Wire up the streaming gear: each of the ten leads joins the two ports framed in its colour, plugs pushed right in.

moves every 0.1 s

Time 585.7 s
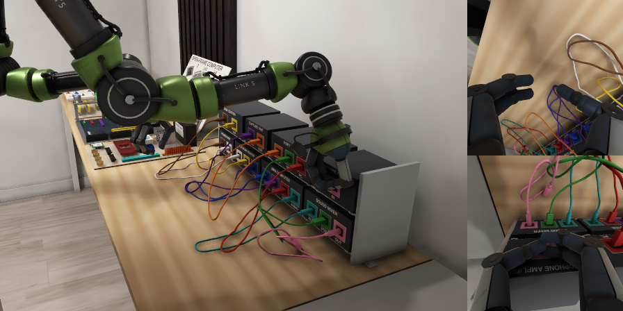C522 R553595446507599514449491586000t500493629i512503630m488503630e459540428 L450603522503600499558500581032t500525630i512476631m488476631e353550517

R478497491t500491501i500511501m500511501
R471497488t500488501i500514501m500515501
R472495488
R477495490t500495500
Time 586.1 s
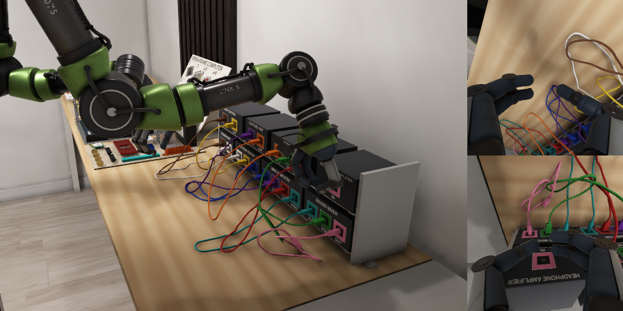C522 R546594443506599514449491586015t500483630i512515631m488515631e450545425 L451603522503600498558500581032t500525630i512476631m488476631e353550517

R486496494
hold
R499500499
hold
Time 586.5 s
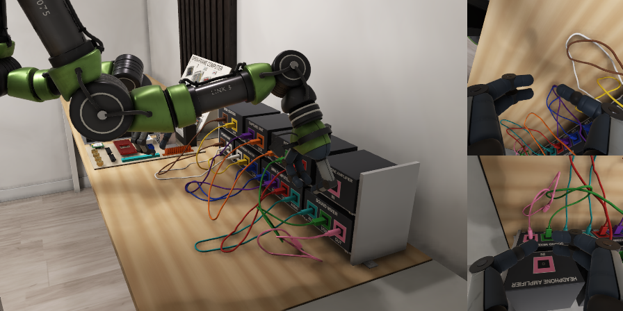C522 R542593441506599514449491586019t500481630i512518631m488518631e448546424 L451603522503600498558500581032t500525630i512476631m488476631e353550517

hold
hold
hold
hold
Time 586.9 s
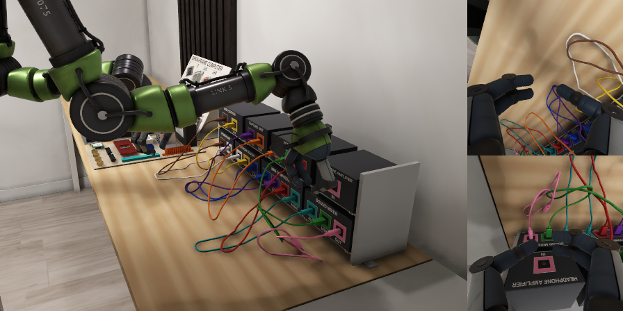C522 R542593441506599514449491586019t500481630i512518631m488518631e447546424 L451603522503600498558500581032t500525630i512476631m488476631e353550517

R498499500
hold
hold
hold
R492502499499501500500t500501500i500499500m500499500
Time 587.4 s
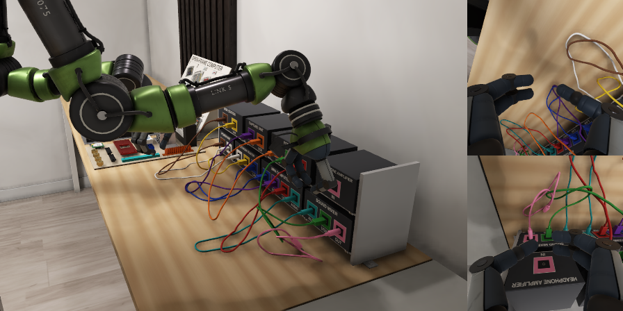C522 R542593441506599514449491586019t500481630i512518631m488518631e447546424 L451603522503600498558500581032t500525630i512476631m488476631e353550517

R485505497498502500500
R474510496496503501500
R467514494494505502500
R464515494493505502500
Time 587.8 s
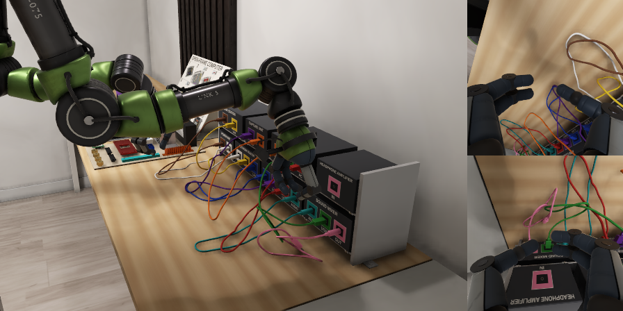C522 R535596440506599510452494588018t500482630i512517631m488517631e442548423 L451603522503600498558500581032t500525630i512476631m488476631e353550517

R465515494493505502500
R471512495494504502500
R477509496496503502500
R486506497
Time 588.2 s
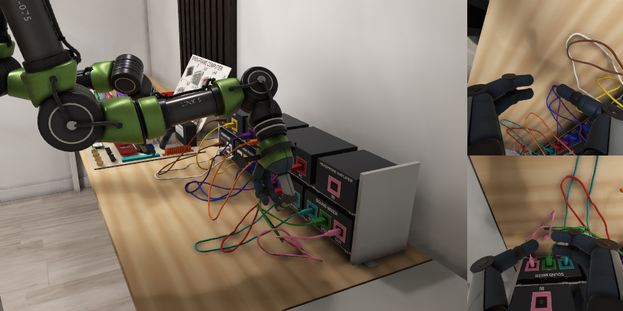C522 R524601438504600502457500590018t500482630i512517631m488517631e435549422 L451603522503600498558500581032t500525630i512476631m488476631e353550517

hold
hold
hold
R497503501501501498500
R494507502502503494500
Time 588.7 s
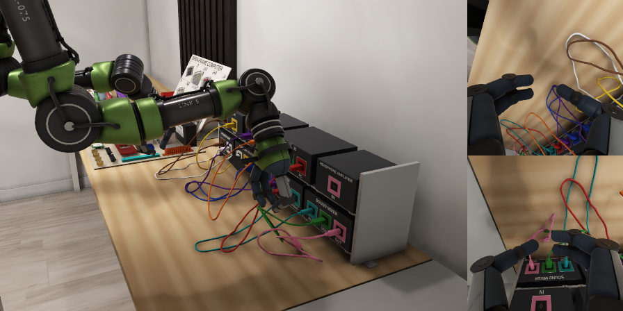C522 R523602438504600502458500591018t500482630i512517631m488517631e433550421 L451603522503600498558500581032t500525630i512476631m488476631e353550517

R491514503505506489500
R489518504507509484500
R487522504508511479500
R487523505508512476500
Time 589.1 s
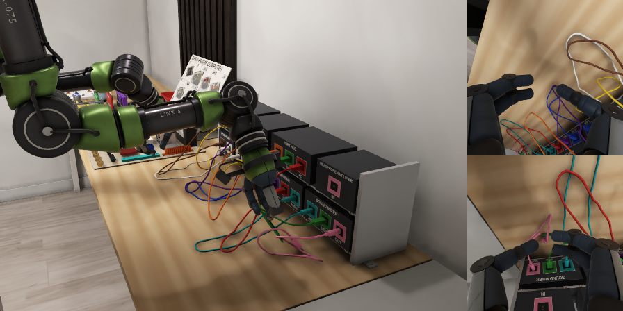C522 R521607439517598506465500593018t500482630i512517631m488517631e424551418 L451603522503600498558500581032t500525630i512476631m488476631e353550517

R492524505507512477500
R497525505506510480500
R503523504504507487500
R505519503
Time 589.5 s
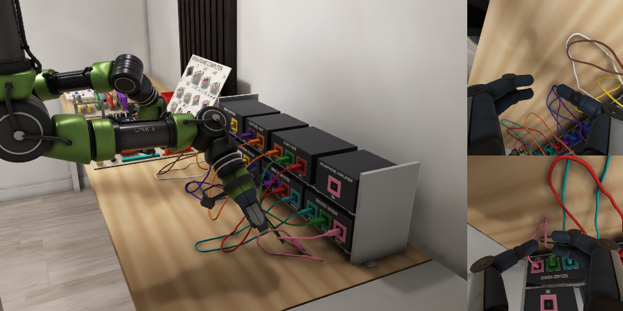C522 R520616441544589510478500598018t500482630i512517631m488517631e415551414 L451603522503600498558500581032t500525630i512476631m488476631e353550517

R506513501
R504509501500500499500
hold
R500502500
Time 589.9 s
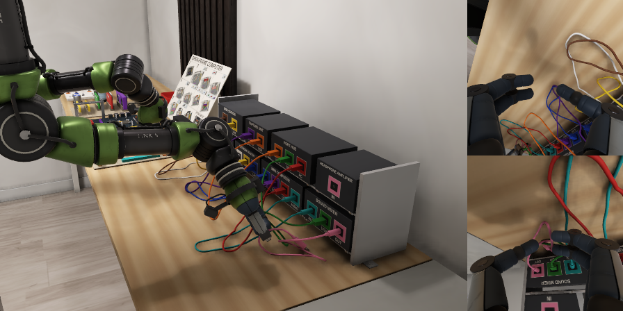C522 R522620441546588510479500598018t500482630i512517631m488517631e417551415 L451603522503600498558500581032t500525630i512476631m488476631e353550517

hold
hold
hold
hold
